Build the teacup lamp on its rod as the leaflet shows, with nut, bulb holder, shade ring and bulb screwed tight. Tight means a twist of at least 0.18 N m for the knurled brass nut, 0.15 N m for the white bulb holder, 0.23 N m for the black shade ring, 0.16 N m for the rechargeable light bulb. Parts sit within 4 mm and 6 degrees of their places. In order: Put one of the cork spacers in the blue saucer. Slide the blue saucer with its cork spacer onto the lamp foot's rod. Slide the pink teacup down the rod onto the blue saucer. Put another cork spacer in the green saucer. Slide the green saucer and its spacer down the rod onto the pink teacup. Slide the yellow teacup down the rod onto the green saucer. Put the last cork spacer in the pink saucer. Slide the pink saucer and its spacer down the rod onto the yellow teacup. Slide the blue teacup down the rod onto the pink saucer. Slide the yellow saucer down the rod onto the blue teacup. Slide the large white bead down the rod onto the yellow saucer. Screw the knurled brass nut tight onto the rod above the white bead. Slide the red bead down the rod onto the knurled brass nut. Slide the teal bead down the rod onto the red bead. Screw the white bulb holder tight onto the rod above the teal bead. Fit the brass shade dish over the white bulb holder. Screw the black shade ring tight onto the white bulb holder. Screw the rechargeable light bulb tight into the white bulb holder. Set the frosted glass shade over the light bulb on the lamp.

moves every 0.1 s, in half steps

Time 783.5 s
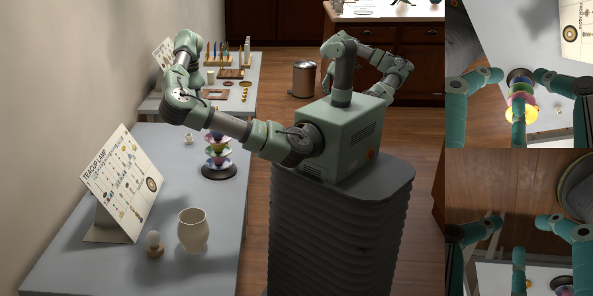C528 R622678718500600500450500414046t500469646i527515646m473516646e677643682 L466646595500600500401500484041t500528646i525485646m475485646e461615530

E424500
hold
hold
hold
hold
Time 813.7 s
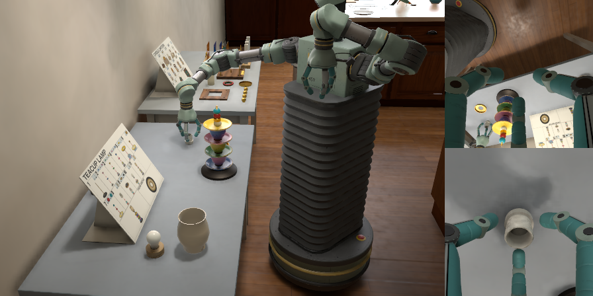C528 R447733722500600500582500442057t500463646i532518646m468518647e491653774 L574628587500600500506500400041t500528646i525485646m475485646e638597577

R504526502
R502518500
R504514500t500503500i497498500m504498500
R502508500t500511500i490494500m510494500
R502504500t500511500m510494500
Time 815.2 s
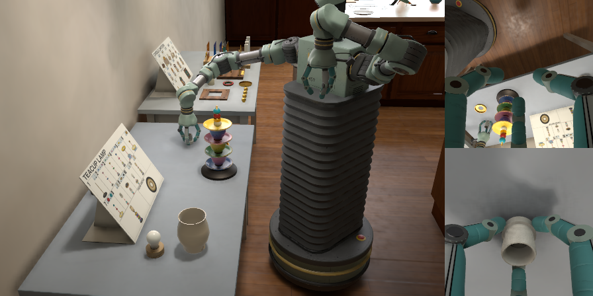C528 R447738722500600500582500442037t500474646i523513646m477513646e491656772 L574628587500600500506500400041t500528646i525485646m475485646e638597577

R502472500
R504454496500496500500
R508444494500488500500
R512438486500472500500
R515438478500458500500
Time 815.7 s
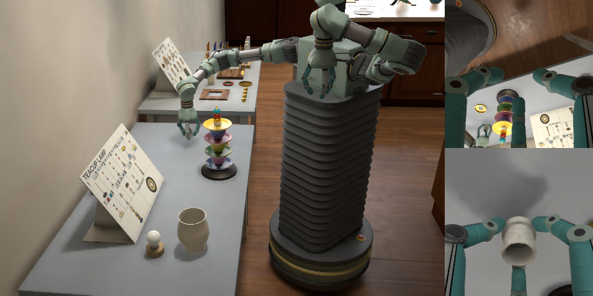C528 R448729720500600500587500450037t500474646i523513646m477513646e491652774 L574628588500600500506500400041t500528646i525485646m475485646e638597577

R521436465500440498500
R525432457500426498500
R530424449500410498500
R534416445500400500500
R536412441500392500500
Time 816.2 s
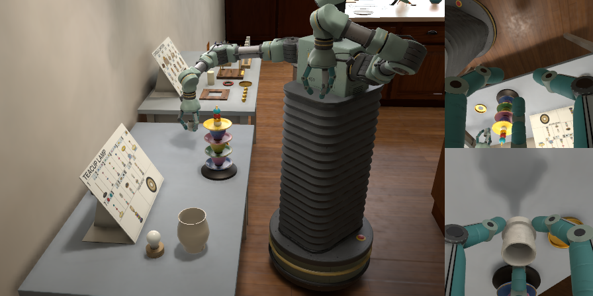C528 R453715712501600500600499501037t500474646i523513646m477513646e489644771 L574628587500600500506500400041t500528646i525485646m475485646e638597577

R536410439500390500500
R536410439500390500500
R536410441500390500500
R536410441500390500500
R536410441500390500500
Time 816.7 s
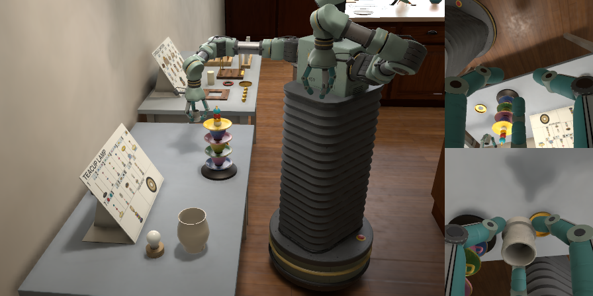C528 R461695697500600500562500579037t500474646i523513646m477513646e486633764 L574628587500600500506500400041t500528646i525485646m475485646e638597577

R536410439500390500500
R536410439500388500500
R536410441500388500500
R536410441500390500500
R536410441500390500500
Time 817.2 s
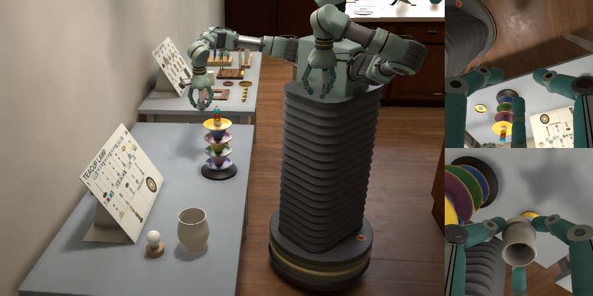C528 R468676684500600500484500599037t500474646i523513646m477513646e486620754 L574628587500600500506500400041t500528646i525485646m475485646e638597577

R536412441500390500500m511492495
R536414441500390500500
R536416441500390500500
R536422441500390500500
R536432441500388500500
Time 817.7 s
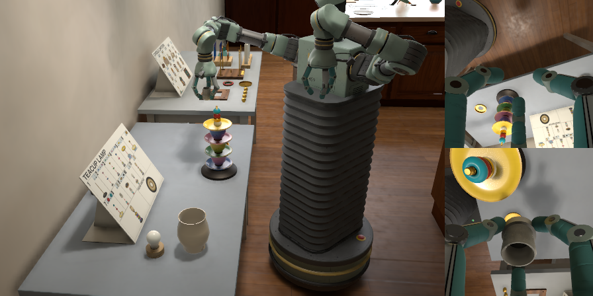C528 R475659671500600500417500556037t500473646i523513646m477512646e489606742 L574628587500600500506500400041t500528646i525485646m475485646e638597577

R536448441500388500500
R536464441500390500500
R534480443500394500500
R530490447500402500500
R527498455500416500500
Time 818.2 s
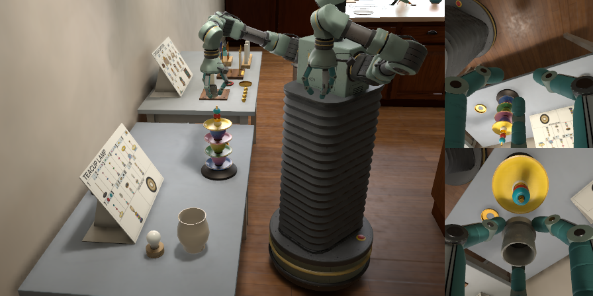C528 R482653658500600500402500481037t500473646i523513646m477512646e493599729 L574628587500600500506500400041t500528646i525485646m475485646e638597577

R523504465500430500500
R519514473498444500500
R513520482498458500500
R510516490498474500500
R506508496500488500500
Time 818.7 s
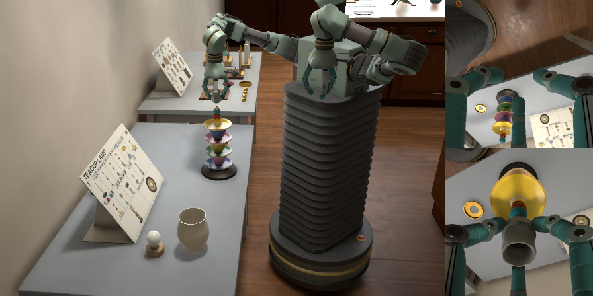C528 R485657653500600500414499449037t500473646i523513646m477512646e494600724 L574628587500600500506500400041t500528646i525485646m475485646e638597577

hold
hold
hold
Ri489493495m512493495
hold
R500498506
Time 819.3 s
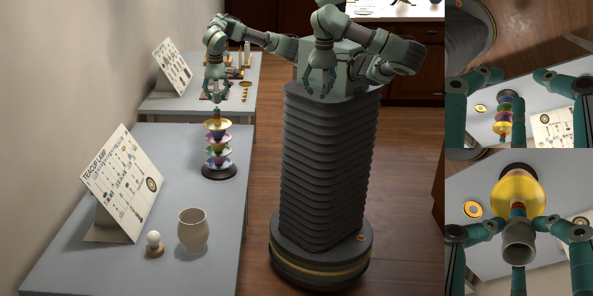C528 R485657653500600500414500448036t500473646i523513646m477513646e494600723 L574628587500600500506500400041t500528646i525485646m475485646e638597577

R498498506
hold
R500498504
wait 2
R502500502
R502504502
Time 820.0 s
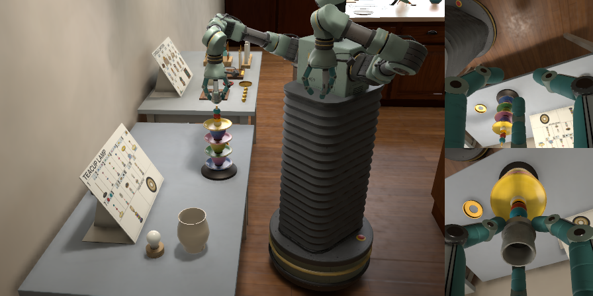C528 R485657653500600500414500448036t500473646i523512646m477513646e494600724 L574628587500600500506500400041t500528646i525485646m475485646e638597577

R502506502
R502508504
R502508504
R502510504
R502510502
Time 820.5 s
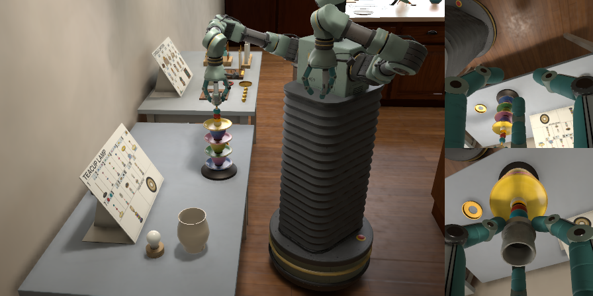C528 R485659653500600500414500448036t500473646i523512646m477513646e493601724 L574628587500600500506500400041t500528646i525485646m475485646e638597577

R502508502
R502508502
R502508502
R500506502
R500504504
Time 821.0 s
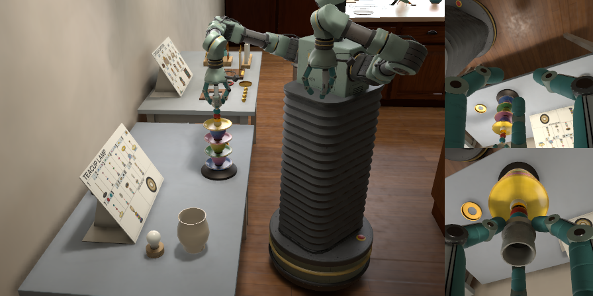C528 R485662653500600500414500448036t500473646i523512646m477513646e493603724 L574628587500600500506500400041t500528646i525485646m475485646e638597577

R500504504
R502504504
R502504502
R502502502
R502504502
R502498504
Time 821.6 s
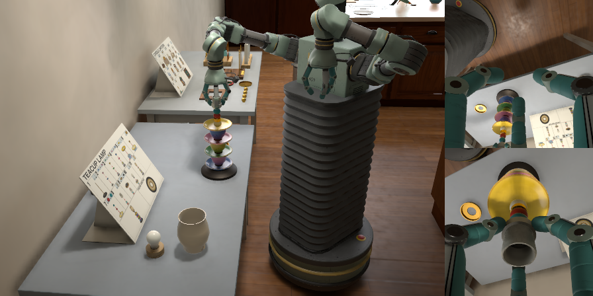C528 R485663653500600500414500448036t500474646i523513646m477513646e492603724 L574628587500600500506500400041t500528646i525485646m475485646e638597577

hold
hold
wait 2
Rt500510496i489494496m511492495
R502498502500510500500t500513495i485492494m515490493
R502498502500550500500t500520490i476486487m524484486
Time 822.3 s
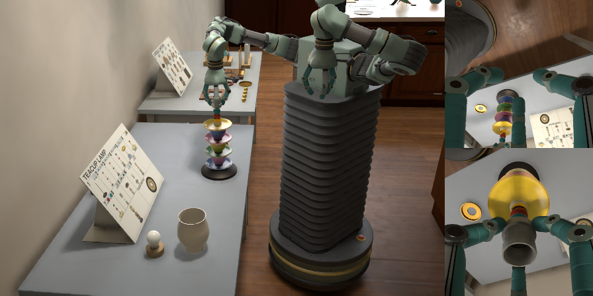C528 R485663653500600500414500449036t500474646i523513646m477513646e492603724 L574628587500600500506500400041t500528646i525485646m475485646e638597577

R502498502500594500500t500522489i474485485m526483484
R502498502498624500500
R500496502498636500500t500521490
R500496504498640500500
R502496504500642500500
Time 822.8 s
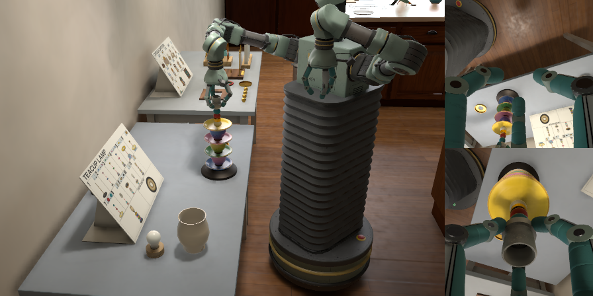C528 R485663653500600500404500530035t500475645i523512645m478513646e492605724 L574628587500600500506500400041t500528646i525485646m475485646e638597577

R502498504500642500500
R502498504500642500500
R502496504498642500500
R502496504498642500500e494524494
R502498504500640500500
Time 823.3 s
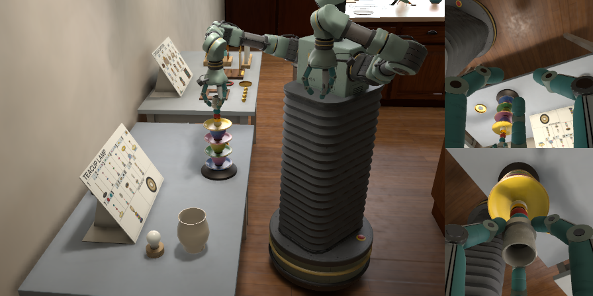C528 R485663653500600500478500598035t500475645i523512645m478513646e491608724 L574628587500600500506500400041t500528646i525485646m475485646e638597577

R502498502500640500500
R502498502500640500500
R502496504500642500500
R502496504500642500500
R502498504500642500500i474487485m525482484
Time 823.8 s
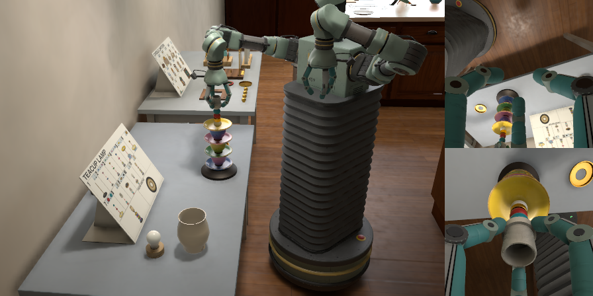C528 R485663653500600500573500568035t500474645i523512645m478513646e490612723 L574628587500600500506500400041t500528646i525485646m475485646e638597577

R502498502500642502500e496528490
R502498502500642502500
R502496502500640500500
R502496502500640500500
R502496502500640500500
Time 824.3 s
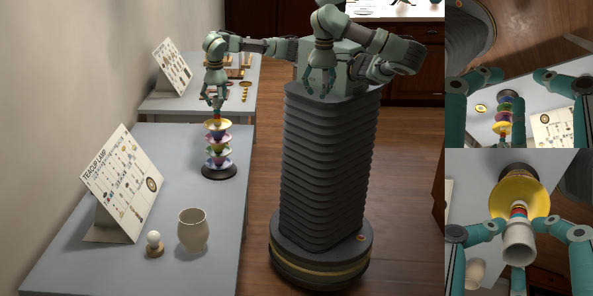C528 R485663653500600500596500472035t500475645i522513645m477512646e489617723 L574628587500600500506500400041t500528646i525485646m475485646e638597577

R502498502500642500500
R502498502500642500500
R502498502500642500500
R502498502500640500500
R502498502500634500500t500515493i482490491m519488490
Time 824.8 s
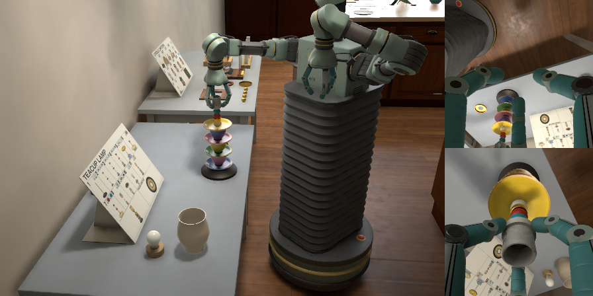C528 R485663653500600500523500403035t500475645i522513645m477512646e488623721 L574628587500600500506500400041t500528646i525485646m475485646e638597577

R502498502500612500500t500505498i494497498m506496498
R502498502500584500500t500499500i501500500m499500500
R502498504500548500500t500498500i502501500m498501500
Rt500497500i502502500m498501500
Ri502502500m498501500
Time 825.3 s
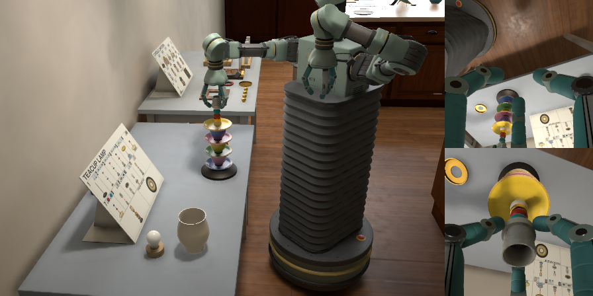C528 R485663653500600500467500406041t500471645i525514646m475514646e488625720 L574628587500600500506500400041t500528646i525485646m475485646e638597577

hold
hold
R500496502500492500500t500499500i501501500m498501500
R500496502500454500500t500498500i502501500m498502500
R500496502500408500500t500498501i502501501
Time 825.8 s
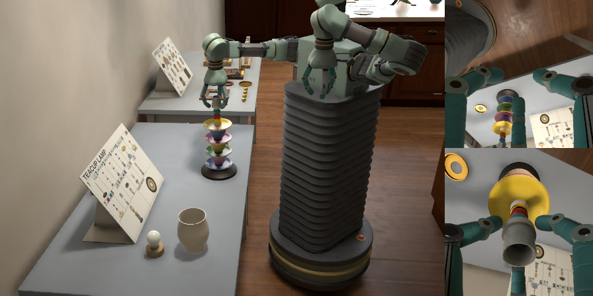C528 R485663653500600500480500402047t500469646i527516646m472515646e488625721 L574628587500600500506500400041t500528646i525485646m475485646e638597577

R502498502500376500500t500498501
R502498502500362500500
R502498502500360500500
R500498504500358500500
R500496504500358500500
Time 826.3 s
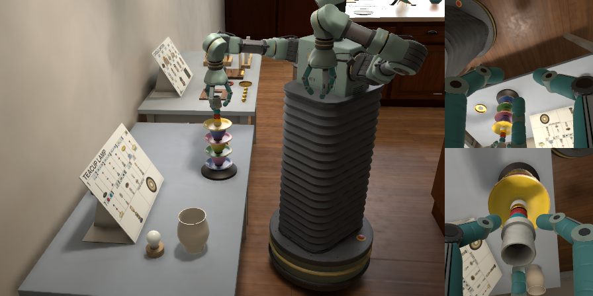C528 R485663653500600500573500431049t500467646i528516647m472516646e488619722 L574628587500600500506500400041t500528646i525485646m475485646e638597577

R500496504500358500500
R502496502500358500500
R502498502500358498500
R502498502500358498500
R502498502500358500500
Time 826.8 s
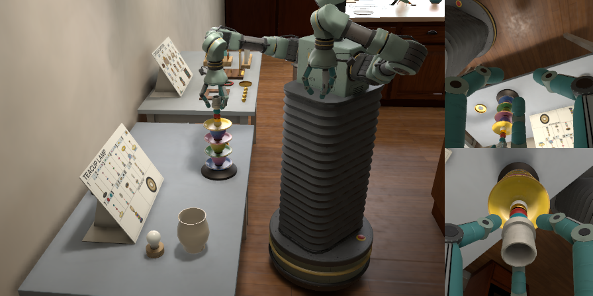C528 R485663653500600501596499529049t500467646i528516647m472516646e489613723 L574628587500600500506500400041t500528646i525485646m475485646e638597577

R502498502498358500500
R502496504498358500500
R500496504500358500500
R500498504500358500500
R502498502500358500500e504494494
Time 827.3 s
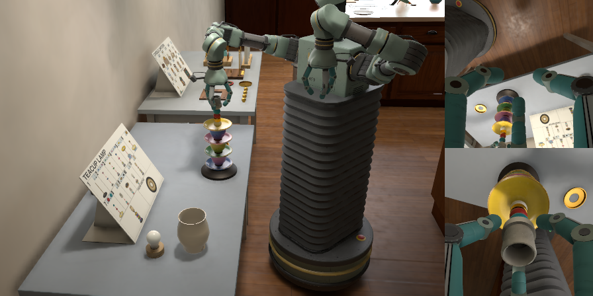C528 R485663653500600500522500597049t500467646i528516647m472516646e491608724 L574628587500600500506500400041t500528646i525485646m475485646e638597577

R502498502500358500500
R502498502500358500500
R500496502500358500500
R502496502500358500500
R502498504500358500500
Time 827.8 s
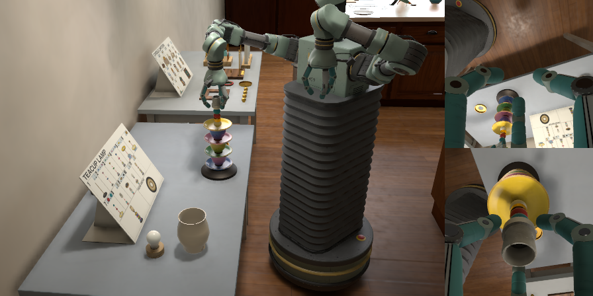C528 R485663653500600500427500568049t500467646i528516647m472516646e491606724 L574628587500600500506500400041t500528646i525485646m475485646e638597577

R502498504500356500500
R502498504500356500500
R500498502500358500500
R500498502500364500500t500504500i496498500m503499500
R500496502500394500500t500511500i491495500m509495500
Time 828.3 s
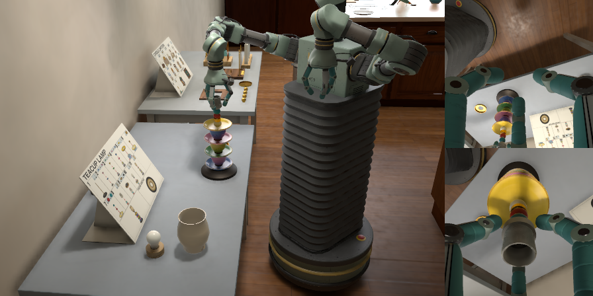C528 R485663653499600500404499472046t500469646i527515647m473516646e492603724 L574628587500600500506500400041t500528646i525485646m475485646e638597577

R502498502500432498500t500506498i492495497m507496498
R502498502500466498500t500501500i498499500m501499500
Rt500506498i493495497m506496498
Rt500516495i482489492m518490493
Rt500524490i473483484m528485485
Rt500524488i472482482m529484483
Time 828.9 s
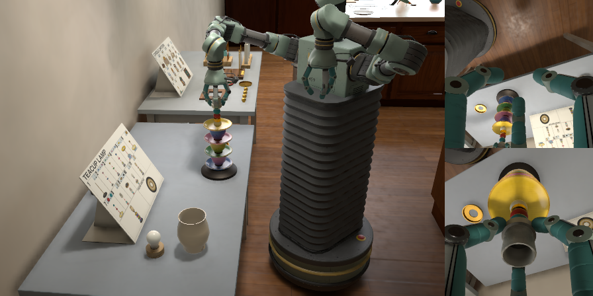C528 R485663653500600500413500451036t500474646i522513646m477513646e493602724 L574628587500600500506500400041t500528646i525485646m475485646e638597577

hold
R502496502500526502500t500523489i472483483
R502496502500572502500
R502496502500612500500
R502496502498636500500
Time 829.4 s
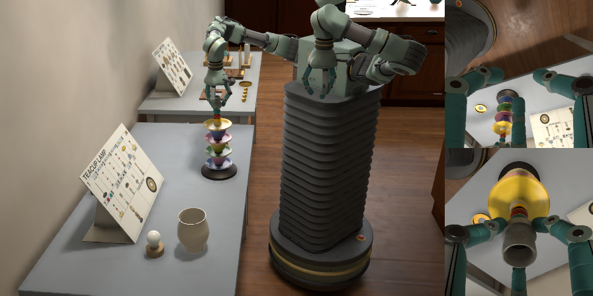C528 R485663653500600501402500482035t500475646i522513646m478513646e493603723 L574628587500600500506500400041t500528646i525485646m475485646e638597577

R500496502498642500500
R502496504500644500500e494520496
R502496504500644500500
R502496504500646500500
R502496504500646500500
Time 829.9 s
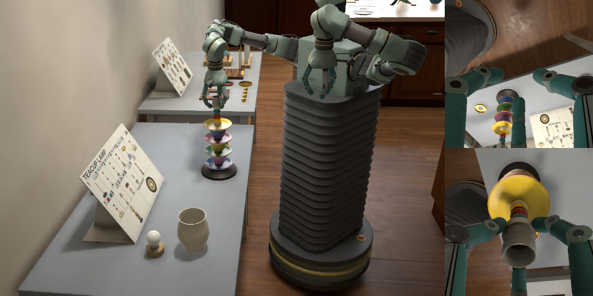C528 R485663653500600500436500577035t500475646i522513646m478513646e491606724 L574628587500600500506500400041t500528646i525485646m475485646e638597577

R502496504500646502500
R502496504500644502500
R502496504500644500500
R502496504500644500500
R502496504500646500500
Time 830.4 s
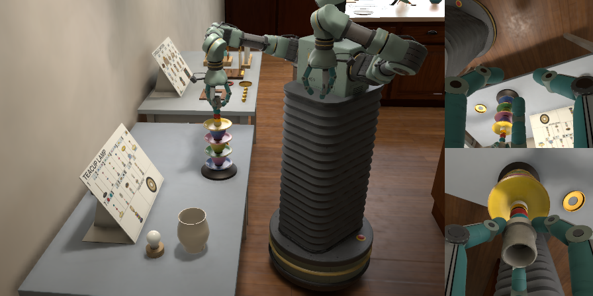C528 R485663653500600500537500593035t500475646i522513646m478513646e490609724 L574629587500600500506500400041t500528646i525485646m475485646e638597577

R502496504500646500500
R502496504500646500500e496526490
R502496504500644500500
R502496504500644500500
R502496504500646500500
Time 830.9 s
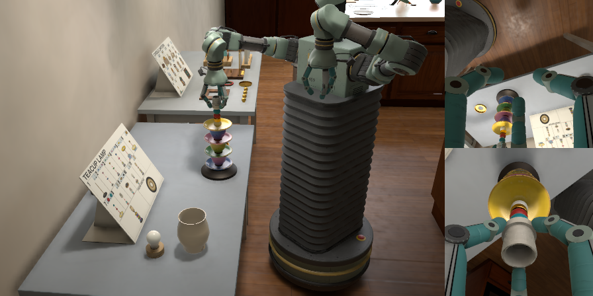C528 R485663653500600500599500512035t500475646i522513646m478513646e489614723 L574629587500600500506500400041t500528646i525485646m475485646e638597577

R502496504500646500500
R502496504500646500500
R502496504500644500500
R502496502500644500500e498532486
R502496502500644500500
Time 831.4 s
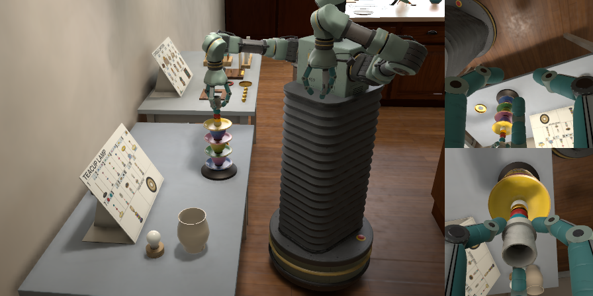C528 R485663653500600500558500418035t500475646i522513646m478513646e488619723 L574628587500600500506500400041t500528646i525485646m475485646e638597577

R502496502500644500500
R502496504500644500500
R502496504500618500500t500512495i485490493m515491493
R502496502500572500500t500499500i499500500m500499500
R502496502500504500500t500498500i501501500m499500500
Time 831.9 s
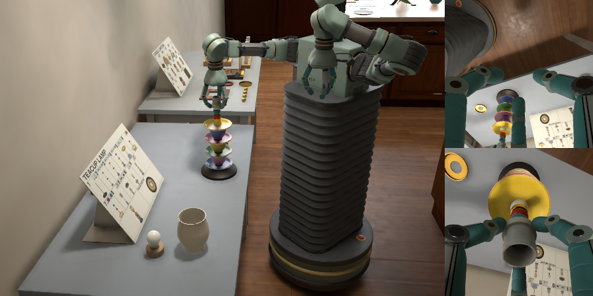C528 R485663653500600500470500405037t500474646i523514647m477513646e488624721 L574628587500600500506500400041t500528646i525485646m475485646e638597577

R502496502500440500500t500498500i502501500m498501500
R502498504500392500500t500497500i503501500m498502500
R502498504500368500500t500496500i504502500m497503500
R502498504500358500500t500496500m496503500
R500498502500356500500m497501500
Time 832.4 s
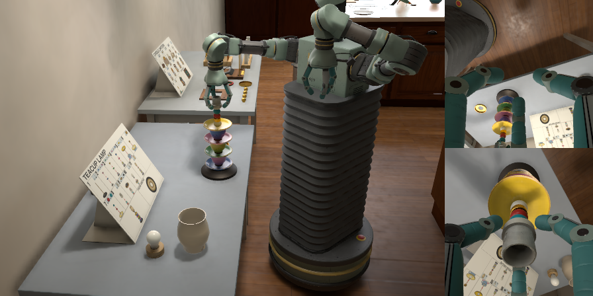C528 R485663653500600500538500408047t500469646i527516647m473516646e488620722 L574628587500600500506500400041t500528646i525485646m475485646e638597577

R500498502500356500500
R502496502500358500500i501500500
R502496502500358500500e504484498
R502496502500356500500
R502498504500356500500
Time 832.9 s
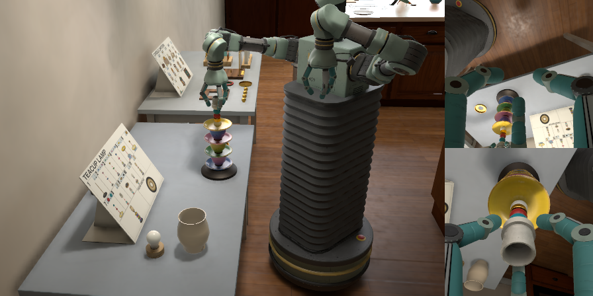C528 R485663653500600500599500488049t500468646i528516647m471516646e489615723 L574628587500600500506500400041t500528646i525485646m475485646e638597577

R500498502500356500500
R500498504500356500500
R502498502500356500500
R502496502500356500500
R502498502500356500500
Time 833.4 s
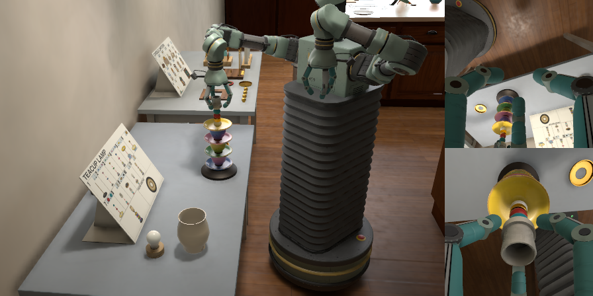C528 R485663653500600500567500575049t500468646i528516647m471516646e490610723 L574628587500600500506500400041t500528646i525485646m475485646e638597577

R502496504500356500500
R500498504500356500500
R500498504500356500500
R502498502500356500500
R502498502500356500500
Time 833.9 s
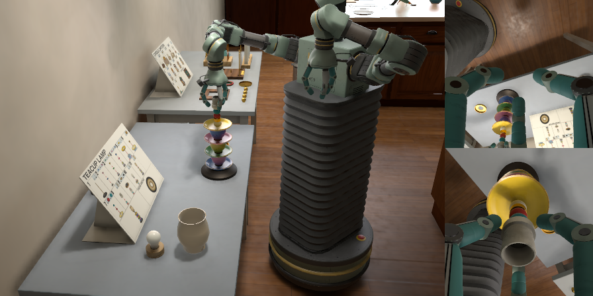C528 R485663653500600500457499590049t500468646i528516647m471516646e491606724 L574628587500600500506500400041t500528646i525485646m475485646e638597577

R502496502500356500500
R502496502500356500500
R502498504500356500500
R502498504500356500500
R500498504500356500500
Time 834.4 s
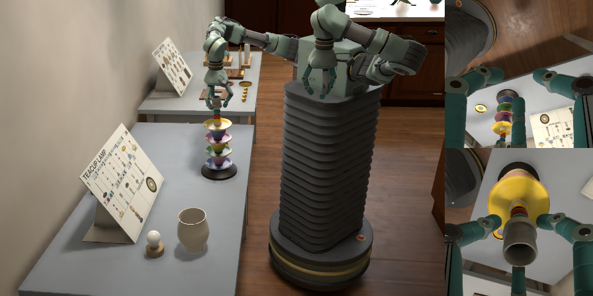C528 R485663653499600500400499506049t500468646i528516647m471516646e492603724 L574628587500600500506500400041t500528646i525485646m475485646e638597577

R500498502500378500500t500508500i492496500m507497500
R500498502500412500500t500502500i496498499m503499500
R502498502500450500500t500509497i487492495m512493496
Rt500505500i500499500m504498500
Rt500499500i500499500m499500500
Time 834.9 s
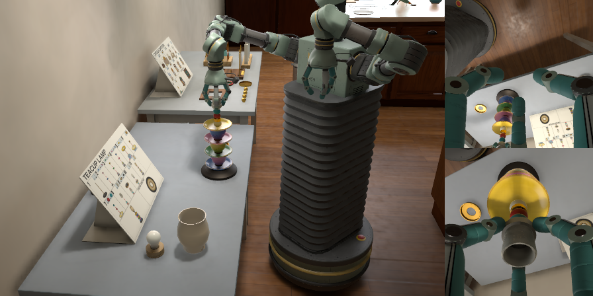C528 R485663653500600500414499448038t500473646i523514646m477513646e493602724 L574628587500600500506500400041t500528646i525485646m475485646e638597577

Rt500507498i489493496m511494496
Rt500516493i478486488m521488489
Rt500521491i472483484m527485485
R502496502500508500500t500521490i472483483m527485484
R502496504500548500500e496516494
